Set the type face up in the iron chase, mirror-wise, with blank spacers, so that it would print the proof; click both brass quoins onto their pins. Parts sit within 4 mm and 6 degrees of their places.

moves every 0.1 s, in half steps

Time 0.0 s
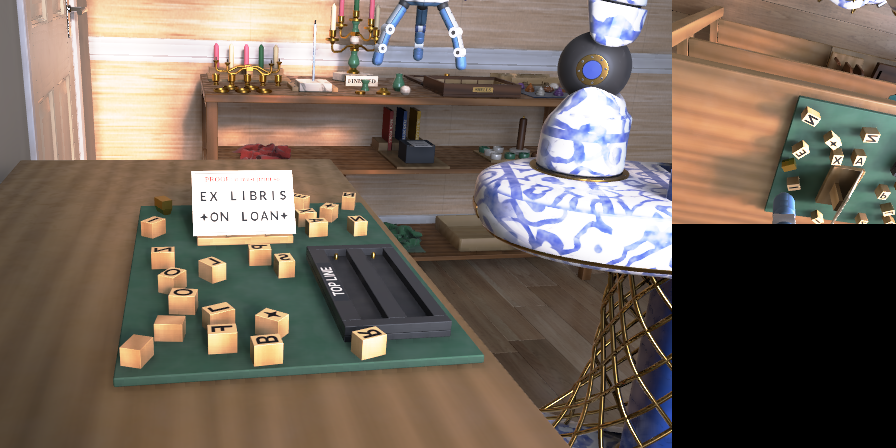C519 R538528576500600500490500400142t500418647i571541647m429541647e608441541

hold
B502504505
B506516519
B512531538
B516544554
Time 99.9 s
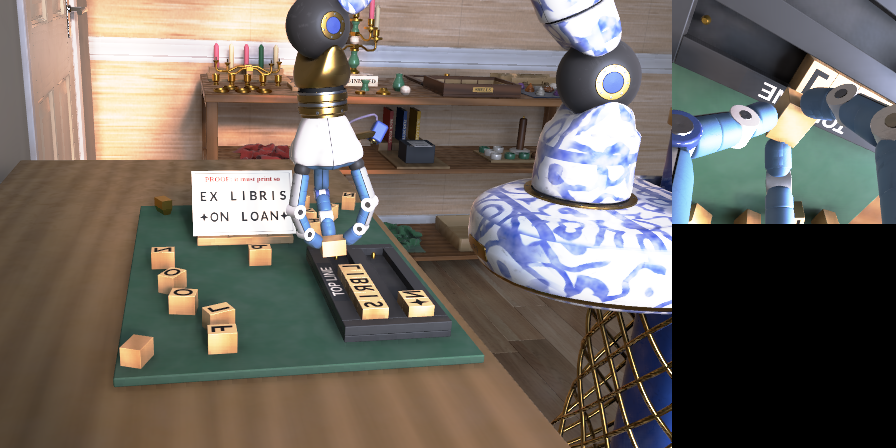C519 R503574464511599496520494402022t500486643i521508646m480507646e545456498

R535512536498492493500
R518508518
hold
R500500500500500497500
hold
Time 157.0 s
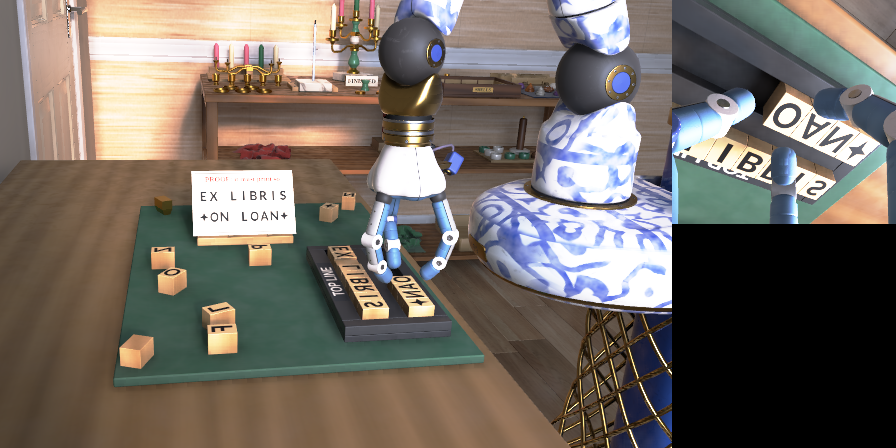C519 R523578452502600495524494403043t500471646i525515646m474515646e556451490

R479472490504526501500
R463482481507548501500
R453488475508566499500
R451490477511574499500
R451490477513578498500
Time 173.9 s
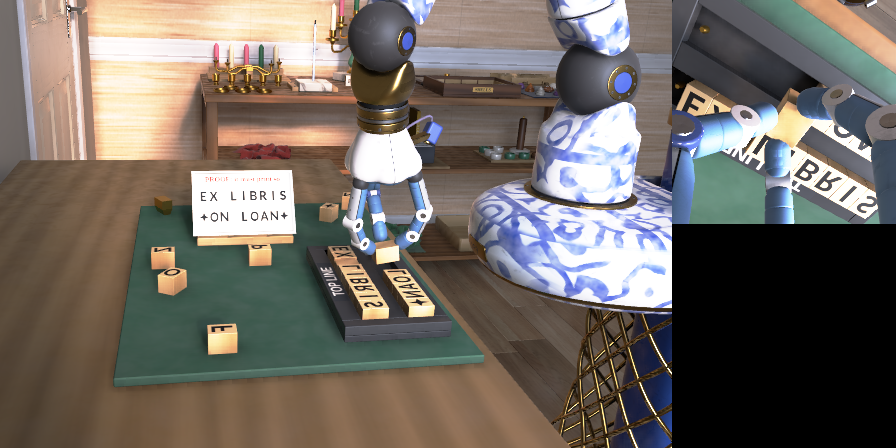C519 R519574463509598516522514404021t500487643i520506646m480507646e554452488

R519504514
hold
R500500500500500500500
hold
hold
R500514497497498500500
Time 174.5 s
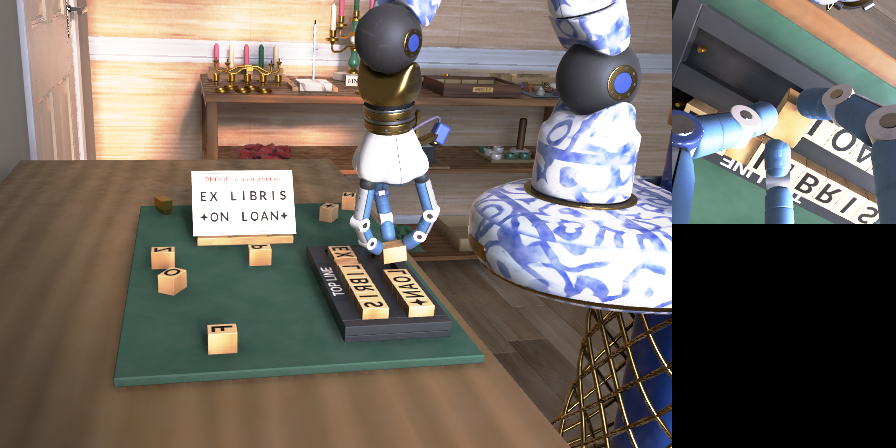C519 R520574464509598516521514403021t500487643i520506646m480507646e555451489

R501526496496496499500
R501526498496498499500
R500518500
R499510502498500506500
R500504500497500513500
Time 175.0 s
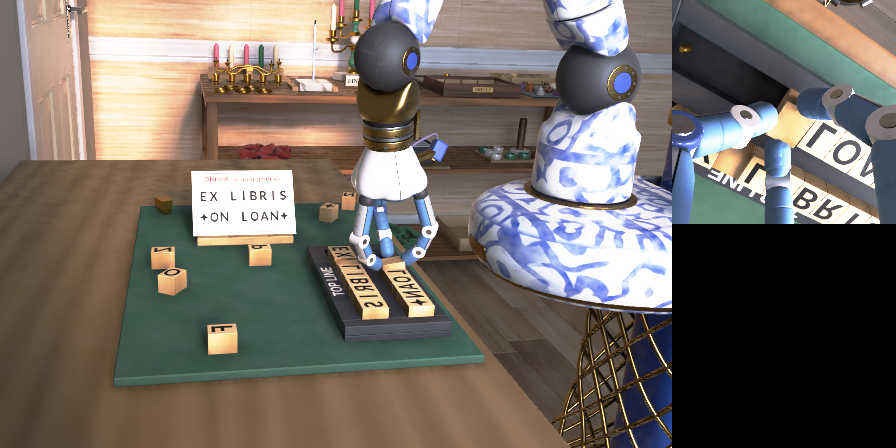C519 R520580464508599514522512403021t500487643i520506646m480507646e552453488

R503500500497500519500
R504502501497500516500
R504506501498500509500
R503508500499500504500
R501508496
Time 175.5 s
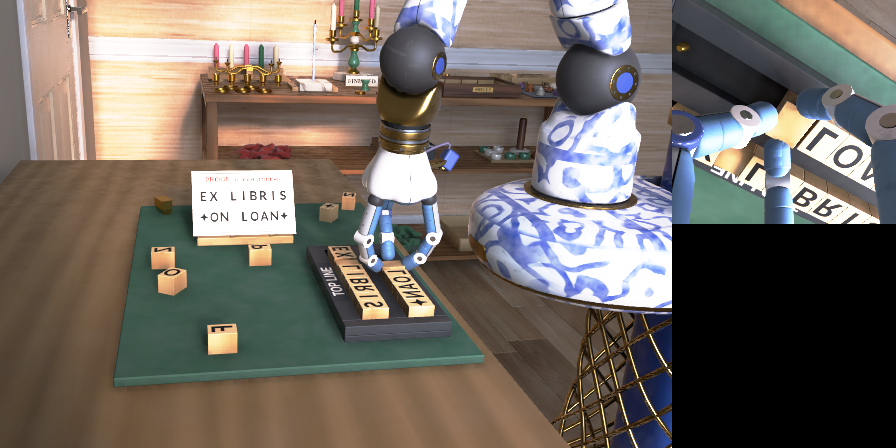C519 R521581464497599511521512403021t500487643i520506646m479506646e556451487

R502506494
R501504496
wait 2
Rt500499500i488497495m512497495
Rt500496501i492499497m508499497
Rt500490502i500504499m500504499
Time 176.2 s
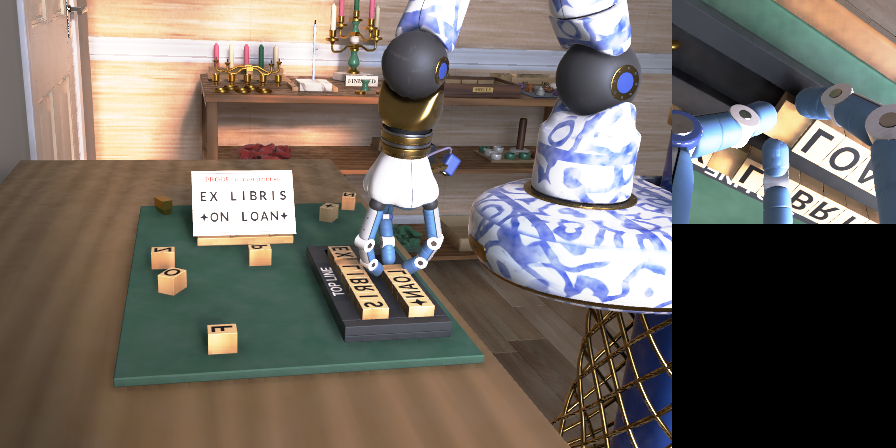C519 R521582463497599512521512403022t500485644i520505646m479505646e556452486

Rt500486503i505507501m495507501
Ri506507501m494507501
Ri505508501m495508501
Ri502504500m499505500
Rt500499500i500503500
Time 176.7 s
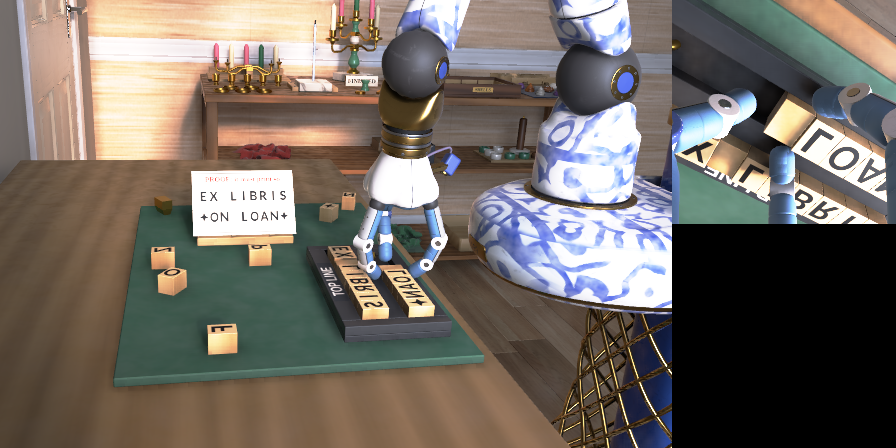C519 R521582463497599512521512403042t500472647i526514646m474514646e556452486

Rm500502500
R500496500
R500488500
R500476500m500499500
R500468506500504500500t500498500i501500500m498500500
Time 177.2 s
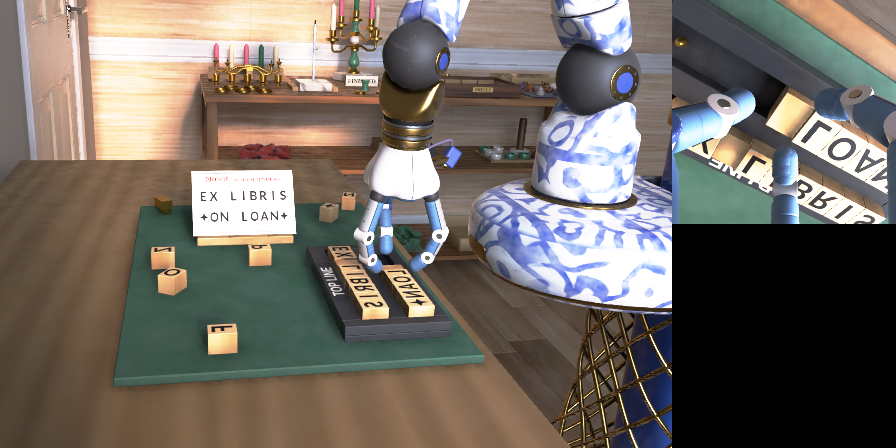C519 R521578463497599511521512403043t500471647i525515646m475515646e558451487

R496470536498520499500
R493478573498540499500
R488484603497558500500i501500500
R488486619497572500500
R488490621494580500500
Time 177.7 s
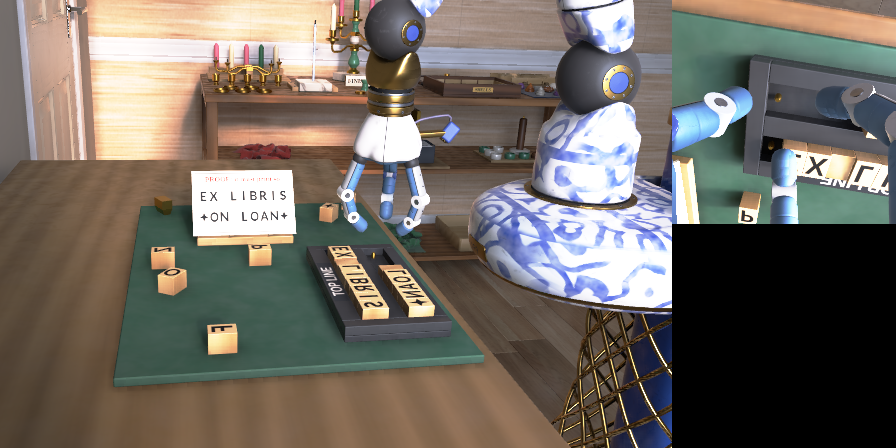C519 R519573485502600509475509404046t500469647i527515646m473516646e564447496

R488494619496580502500
R487496616499578502500
R487496613499578502500
R487498613497578503500
R489500614497578503500
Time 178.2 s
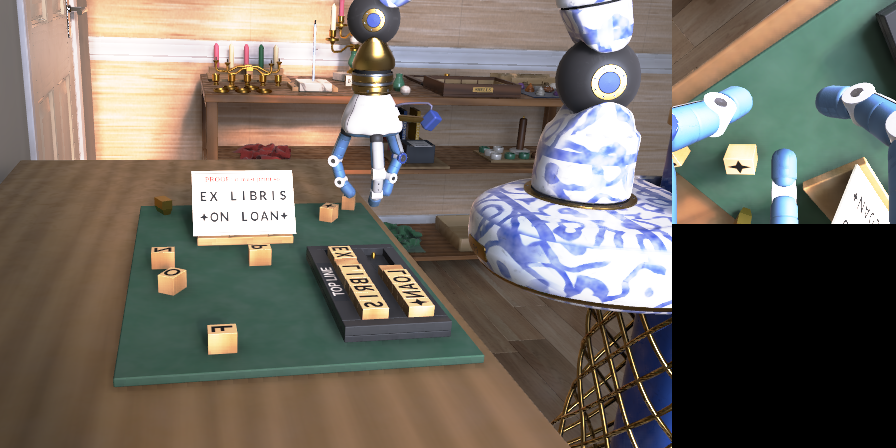C519 R516573515504600502417504444046t500469647i527515646m473516646e564446505

R489502617499578504500
R488504619500578506500
R487506610502570504500
R489508599502560504500
R493508573500542503500
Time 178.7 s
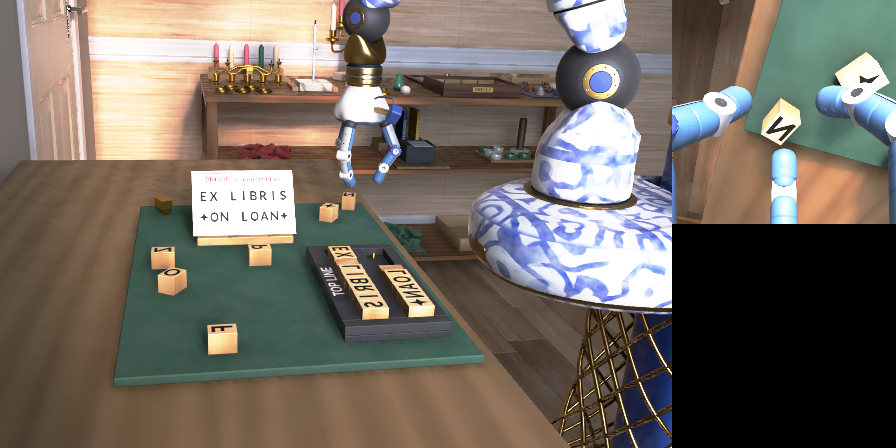C519 R513574543501600500400501503046t500469647i527515646m473516646e558449515

R496506547502526501500
R499504523502512501500
R499502507
hold
hold
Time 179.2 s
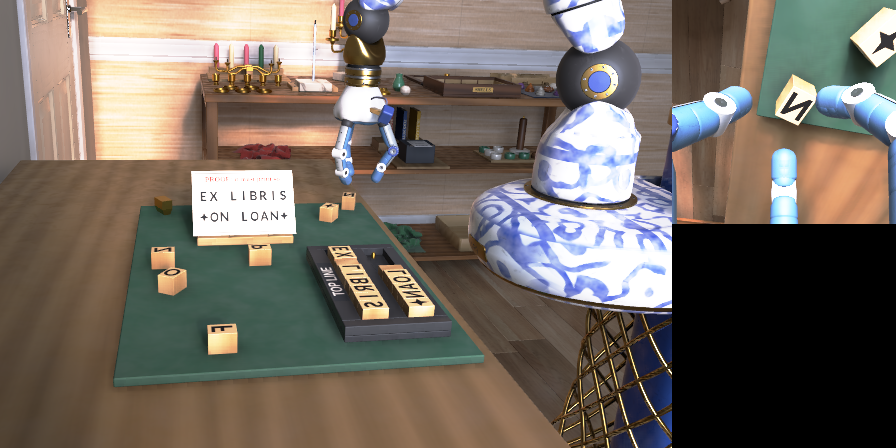C519 R513575548500600500401500511046t500469647i527515646m473516646e556450517

R499516502503498500500
R499534504
R499540502500498500500
R500532500t500503500i498499500m502499500
R500522500t500509500i493496500m507496500
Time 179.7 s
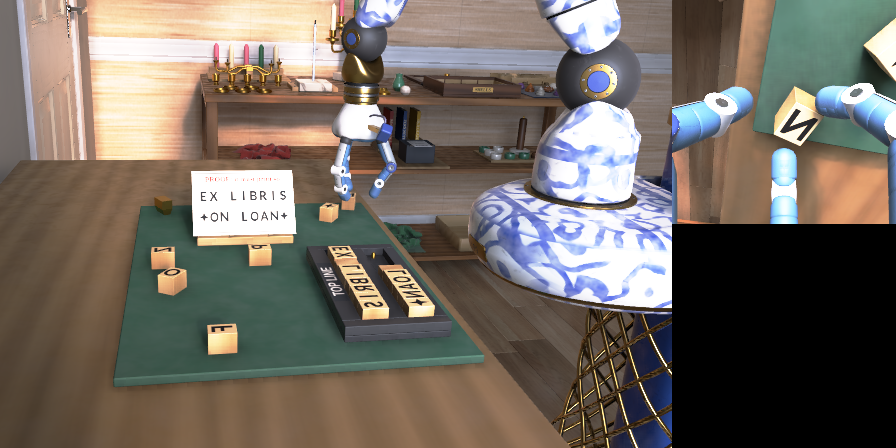C519 R513582548500600500401500510043t500471647i526515646m474515646e551454519

R500512500t500512500i490494500m510494500
Rt500503500i495498500m505497500
Rt500502498i496498498m504498498
Rt500504497i492496496m508496496
Rt500507497i489495495m511495495
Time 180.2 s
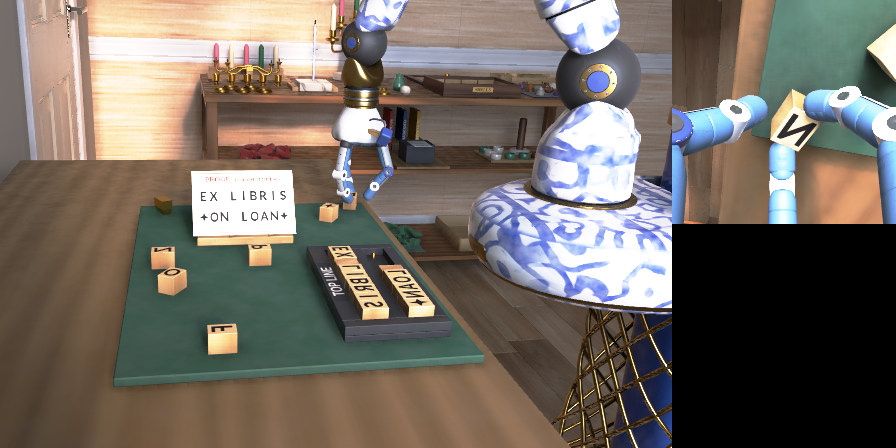C519 R513583548500600501401500510028t500481644i521510646m479510646e550454520

Rm510496496
R500498500i490497496
R500490500
R500476500
R500460500
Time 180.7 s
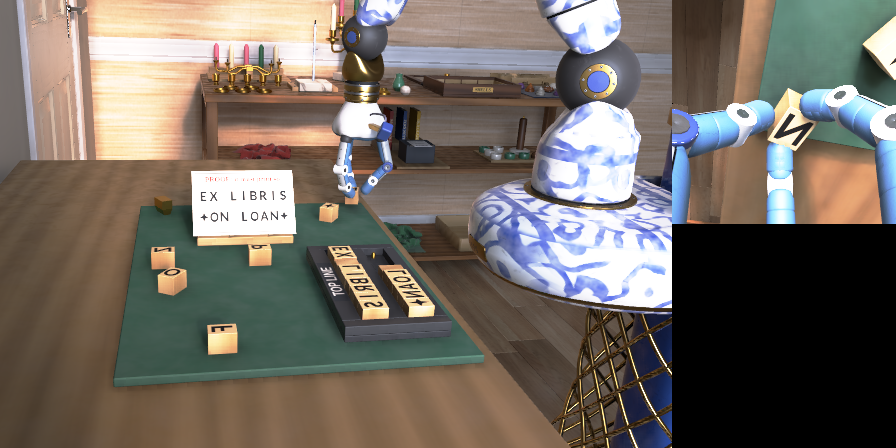C519 R513580548500600500401500510024t500485643i520508645m479509646e552453519

R500452500
R500466500
hold
hold
hold
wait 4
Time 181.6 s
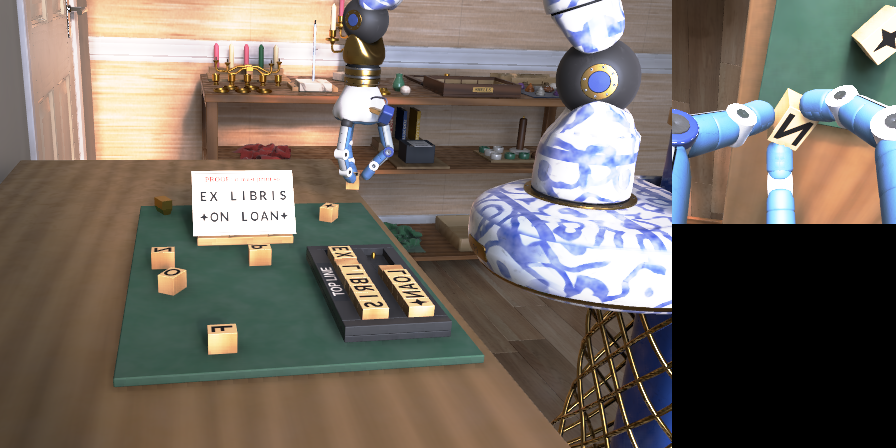C519 R513575548500600500401500510024t500485643i520508645m479509646e556450517

R501498496500498500500
R502494476500486500500
R505490451499472502500
R507488424499452502500
R508488404497438500500
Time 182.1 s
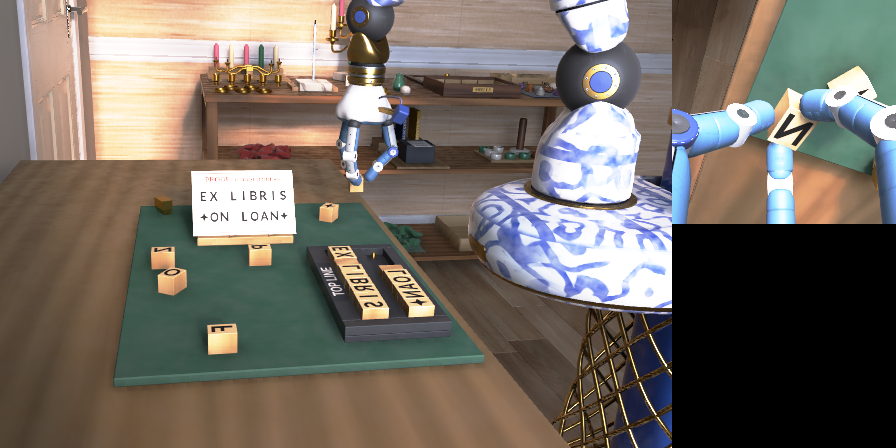C519 R514573537499600500401499485024t500485643i520508645m479509646e560448514

R509490394494428500500
R510492390493420499500
R512496389494418498500
R510498390494420498500
R509498389493418496500
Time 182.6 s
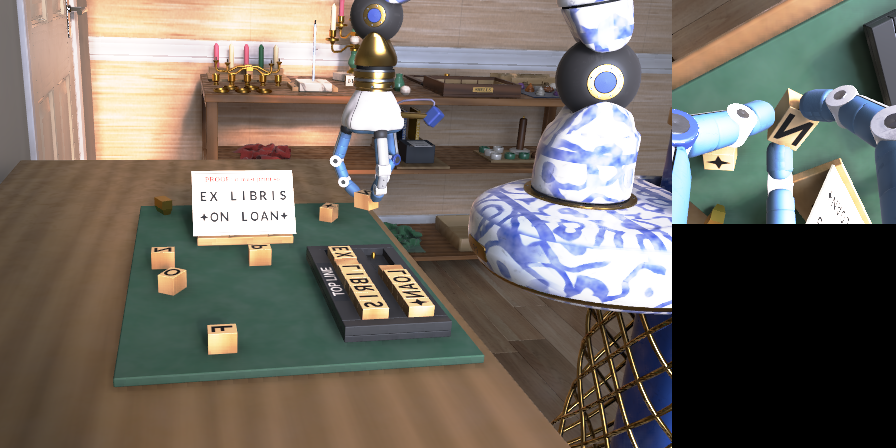C519 R516572508502600496435498424024t500485643i520508645m479509646e566446507

R510500390493418496500
R510502390495420496500
R509504389495422496500
R509508392495426496500
R508510404497438495500
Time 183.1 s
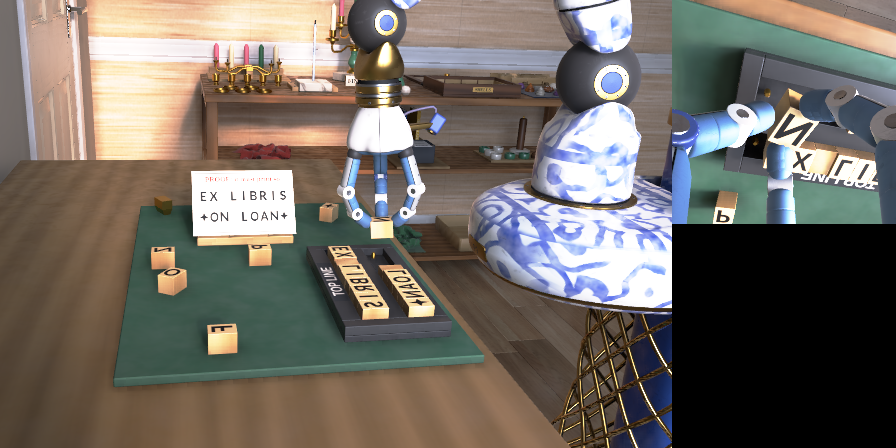C519 R519573479509600497499497400024t500485643i520508645m479509646e562447501

R506510429498456496500
R503508450497470497500
R502504476
R501500490
hold
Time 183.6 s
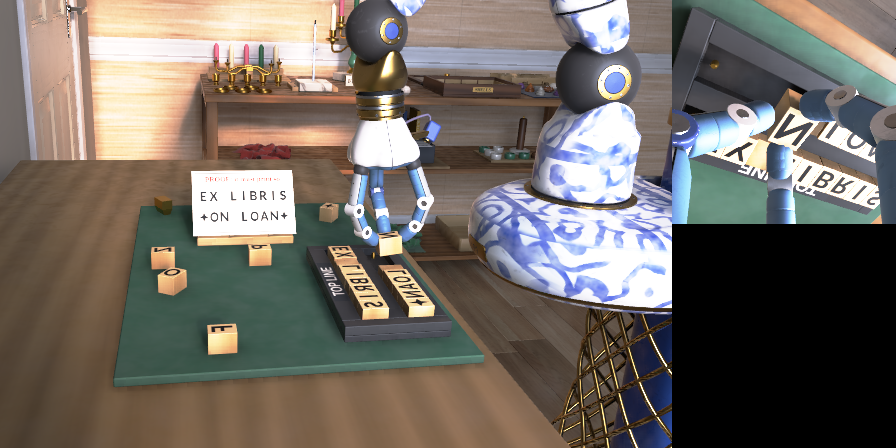C519 R519574470511599498518496402024t500485643i520508645m479509646e557449498

R500500500500500500500
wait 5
R499504502497500500500
R499510502
R500516500497500500500
R503520497
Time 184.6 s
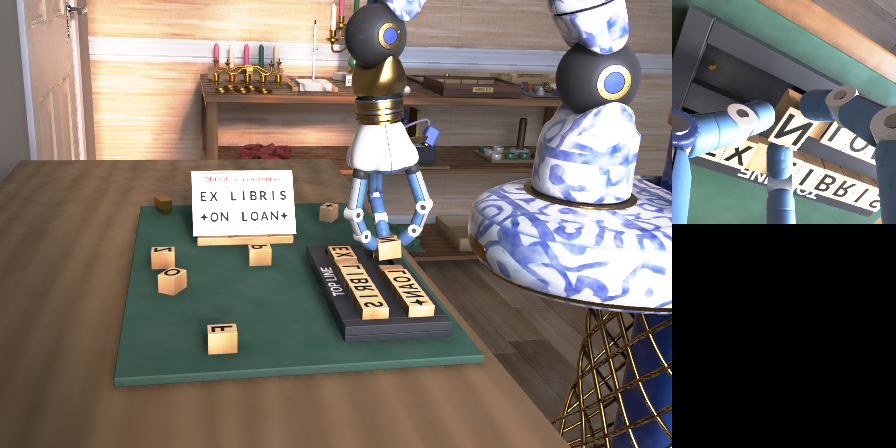C519 R519576470511599497518495402024t500485643i520508645m479509646e556450498

R501520496
R501516498
R500510500498500506500
R499504502497500513500
R502502501497500516500
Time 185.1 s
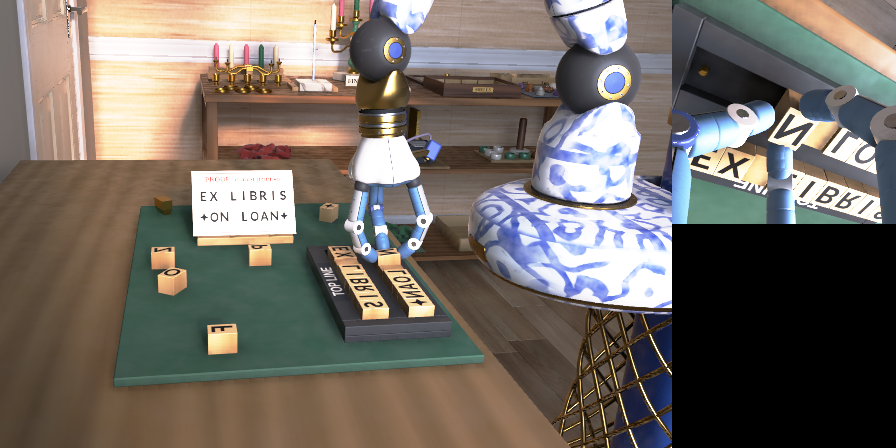C519 R519580470507600495518494402024t500485643i520508645m479509646e554451497

R504502501497500516500
R506504500498498511500
R503506500
R501510496500500500500
R501510493
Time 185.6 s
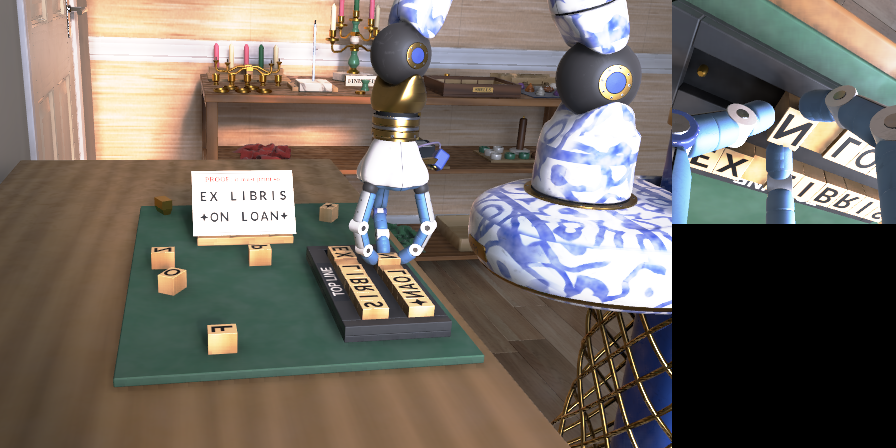C519 R520581469499600494519494402024t500485643i520508645m479508646e557450497

hold
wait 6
Rt500499500i492499497m509499497
Rt500495501i496501498m505501498
Rt500490503i502505501m499504501
Rt500488503i505507502m496506501
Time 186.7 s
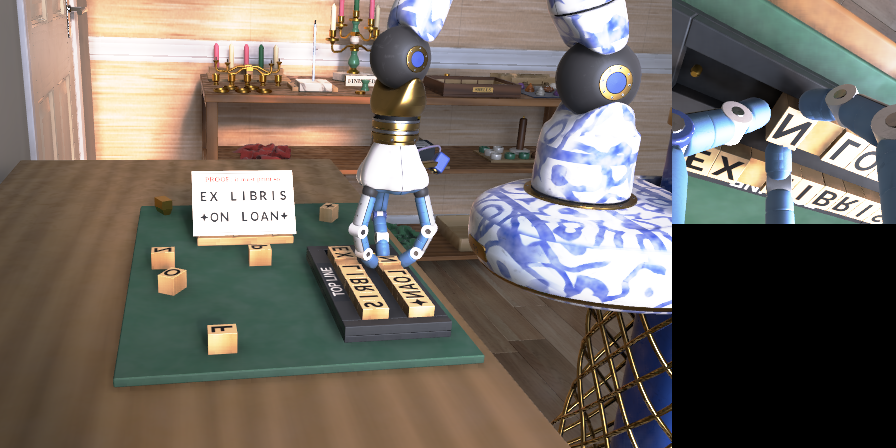C519 R520582469500600494519494402028t500480645i521508645m478508645e556450496

Ri505507502m496507501
Ri503505501m497505501
R500498500i501502500m499502500
R500494500
R500486500
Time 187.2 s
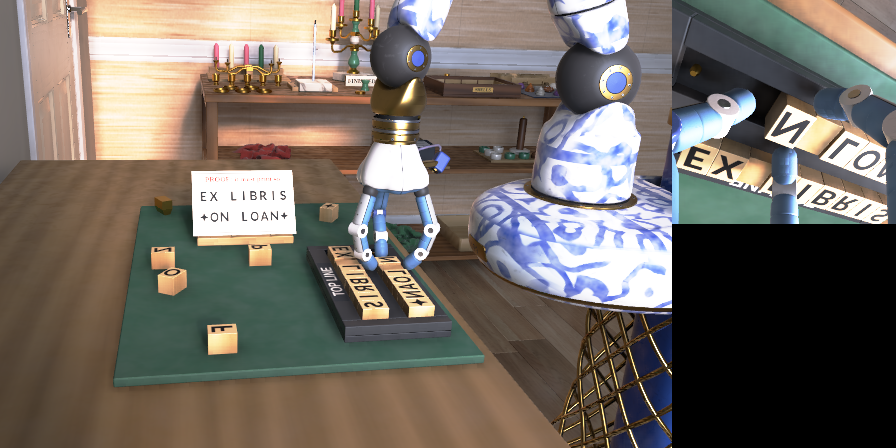C519 R520582469500600494519494402042t500471647i525515647m475515646e556450496

R500474500
R491466498500496500500t500498500i502501500m498501500
R461470493500486500500
R430480487503474500500
R404486480503462500500e447526491
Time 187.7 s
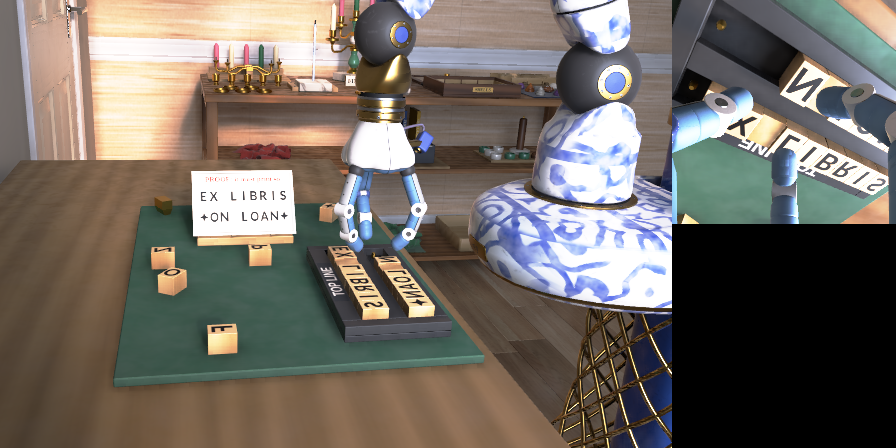C519 R513575467500600494528495404046t500469647i527516647m473516646e557449498

R389488476503454500500
R383490476502450501500
R382494478503448503500
R383496476502448504500
R385498475502448504500
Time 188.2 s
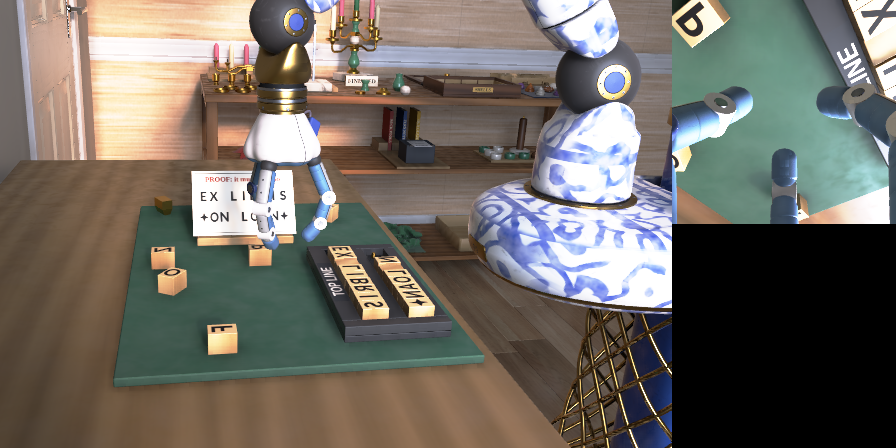C519 R483573462502600498567497426046t500469647i527516647m473516646e538461496

R382502478502448504500
R386504479502450504500
R396508479499456504500
R415510482499466504500
R440508488500478503500
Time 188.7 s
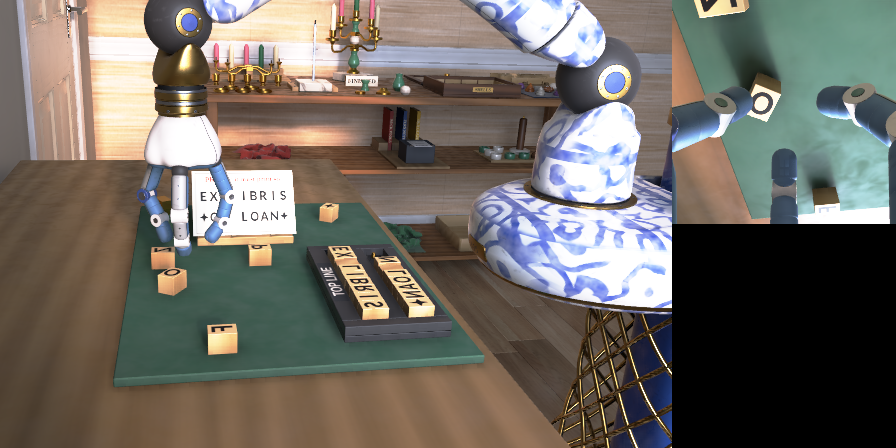C519 R455574457502600500591498459046t500469647i527516647m473516646e521481493

R462506491500486503500
R483504496
hold
R500500500
hold
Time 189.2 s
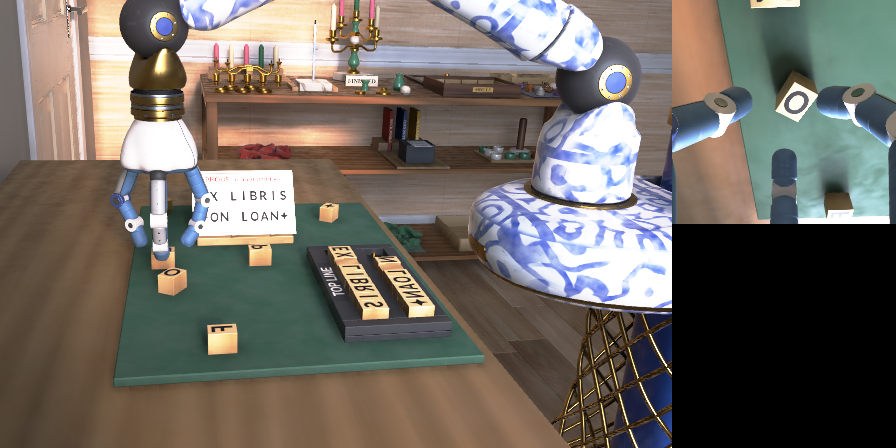C519 R451575456501600500594499465046t500469647i527516647m473516646e519486491

R500504500
R503520500502500501500
R504536498503502503500
R501540498
R501532498t500504500i497498500m503498500
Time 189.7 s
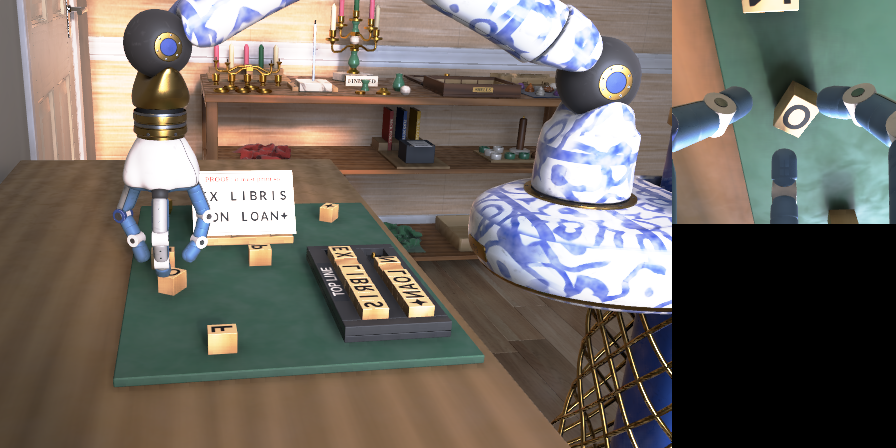C519 R451581455499600501593501464046t500469647i527516647m473516646e518488490

R500520500t500509500i492495500m508495500
R500510500t500512500i490494500m510494500
Rt500501499i498499499m502499499
Rt500502498i495497497m504498497
Rt500504497i491495495m509496495
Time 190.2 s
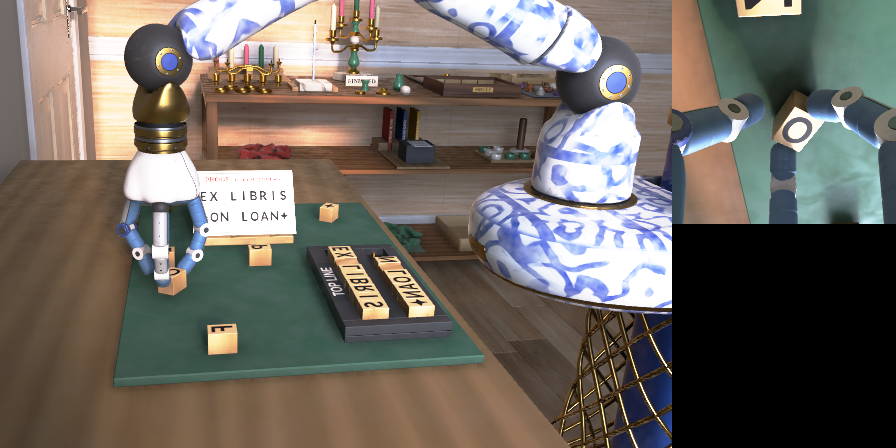C519 R451584455499600501593501464032t500477646i522512646m478512646e517489490

Rt500507498i490495496m510495496
hold
R500496500
R500486500
R500474500
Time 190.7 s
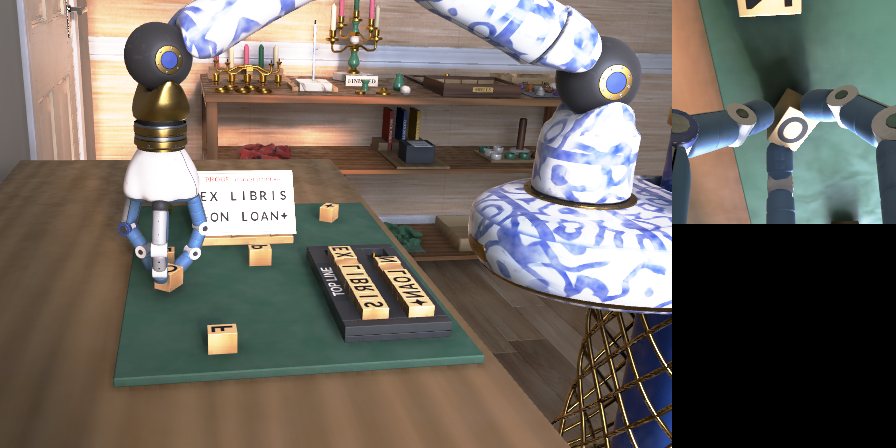C519 R451583455499600501593501464024t500484644i521508645m479508645e518489490

R500458500
R500454500t500499500
R500470500
hold
R500498500
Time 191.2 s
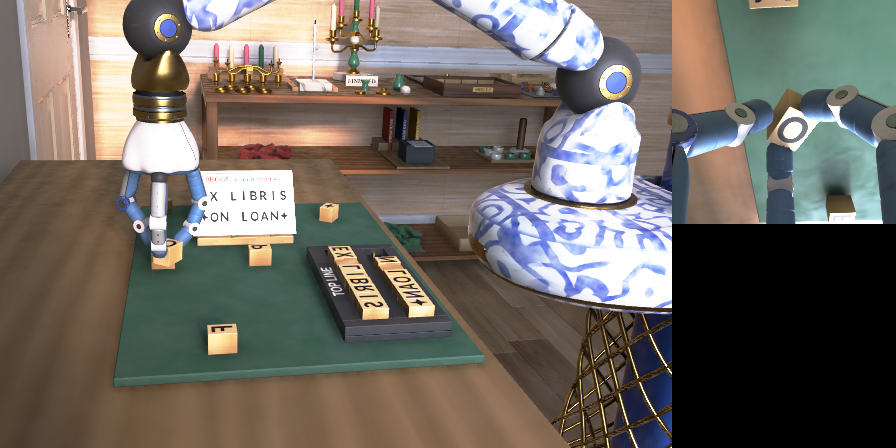C519 R451575455499600501593501464025t500483644i521508645m479508645e519486491

hold
hold
hold
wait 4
R522494505501506498500
R546490514503516497500
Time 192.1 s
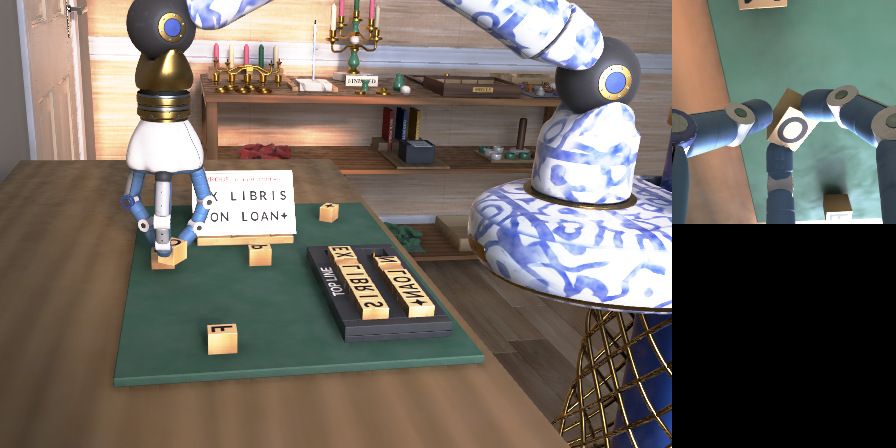C519 R453574456500600502592501461025t500483644i521508645m479508645e520484491

R575486523503528497500
R594488528501540496500
R610488534502550494500
R616492537502554491500
R621496538502556491500
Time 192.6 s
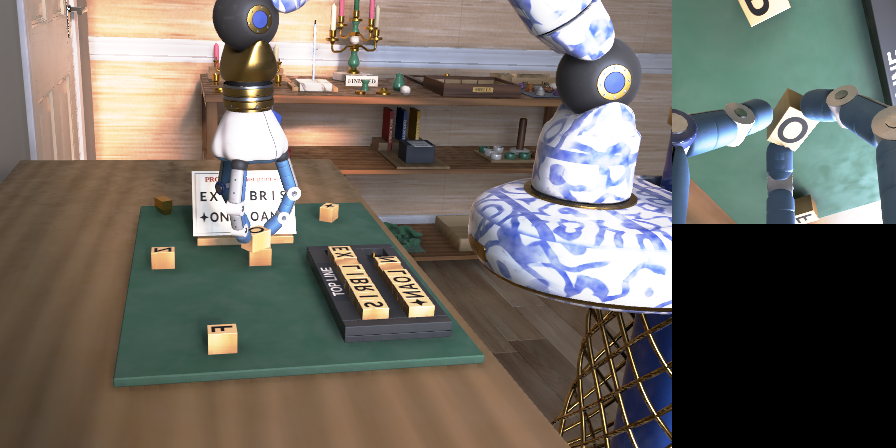C519 R480572464504600502570499428025t500483644i521508645m479508645e534465496

R622498539502556491500
R622500539501558490500
R618504538501556490500
R608508534501548490500
R593510530499540492500
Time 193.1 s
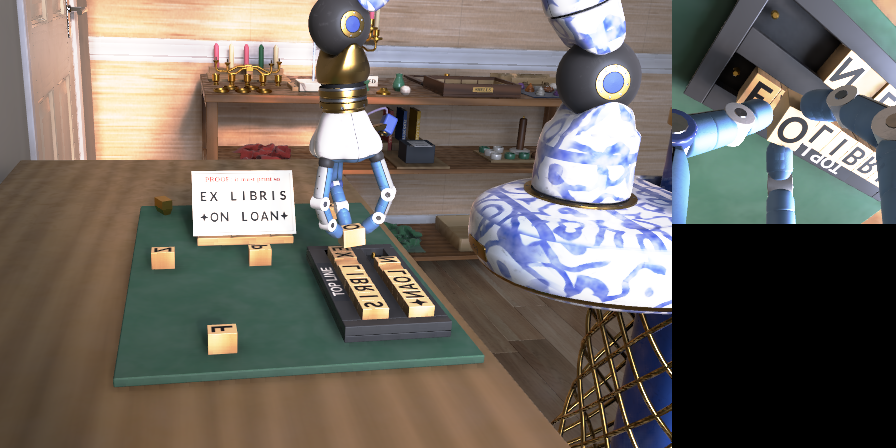C519 R510573473510599498529495404025t500483644i521508645m479508645e552452499

R570510523500528494500
R545508515500516497500
R523504507500508497500
hold
hold
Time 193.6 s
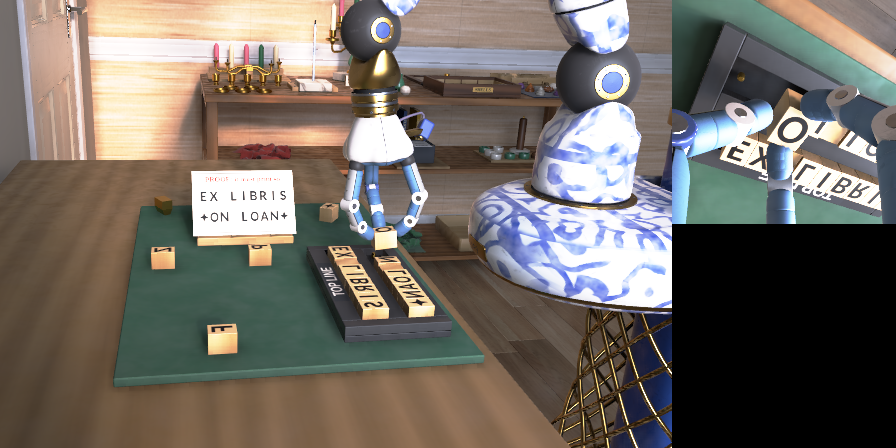C519 R518574476512599497518494402025t500483644i521508645m479508645e557449500

hold
hold
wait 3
R501514498
R501526496
R501526496
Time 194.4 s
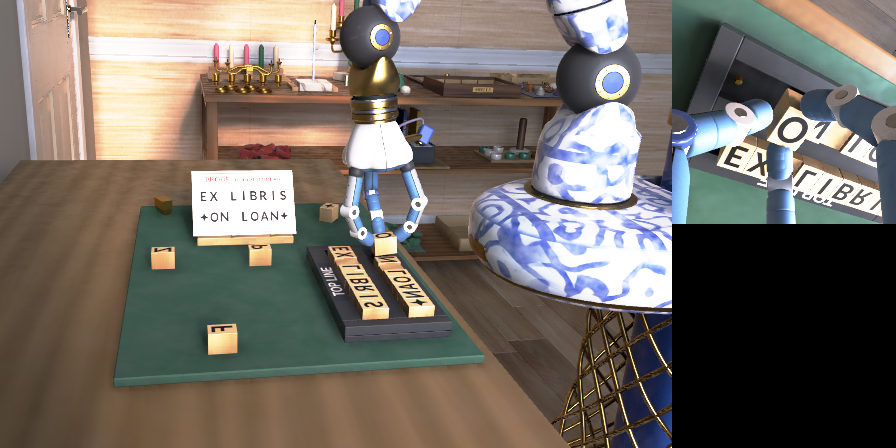C519 R518577475512599497518495402025t500483644i521508645m479508645e555450500

R501518498
R500510500498500506500
R499504502497500513500
R502502501496500517500
R504502501497500516500
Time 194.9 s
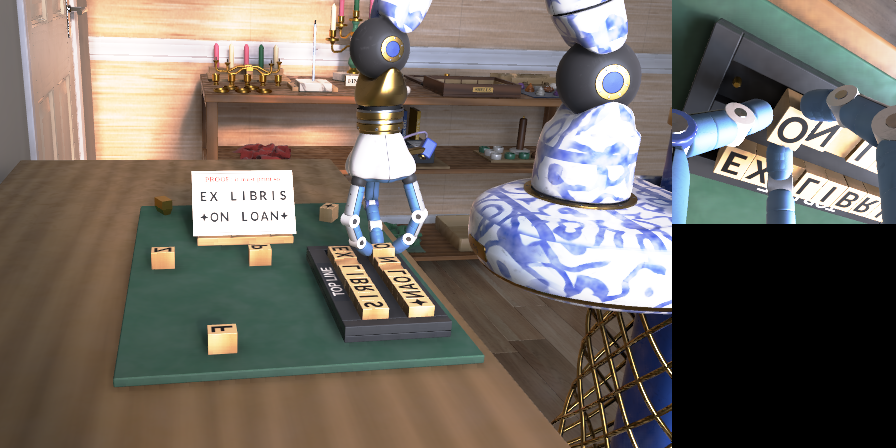C519 R518580475505600495519494402025t500483644i521508645m479508645e555450499

R504506501499500510500
R503508500
R502508494
R502508491
hold
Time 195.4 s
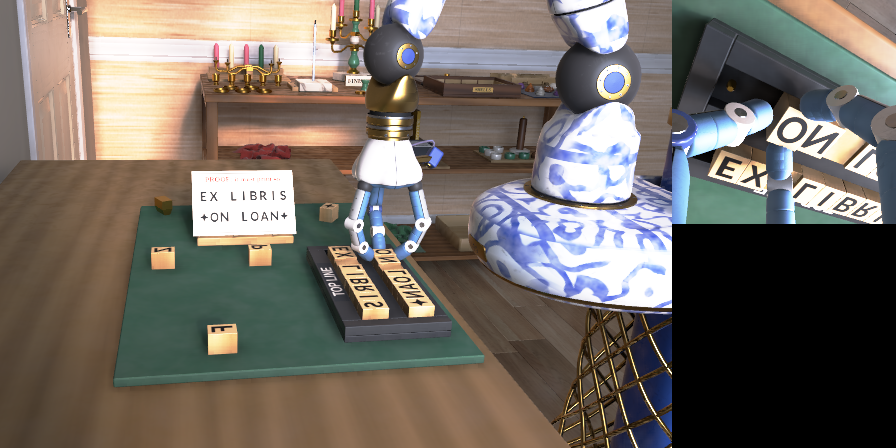C519 R519582474500600495519495402025t500483644i520508645m479508645e556450498

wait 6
Ri492499497m509499497
Rt500497501i495501499m505501499
Rt500491502i501504501m499504501
Rt500489503i505506502m496506502
Rt500491502i505507501m496507501
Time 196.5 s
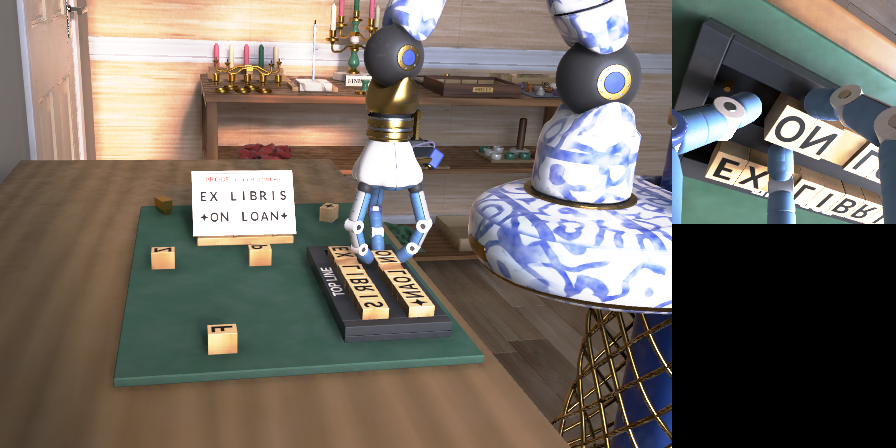C519 R519582474500600494519494402036t500474646i523511646m477511646e556450498

Ri504506501m497506501
Ri501503500m499502500
Ri500501500
hold
R500494500i500499500
R500486500
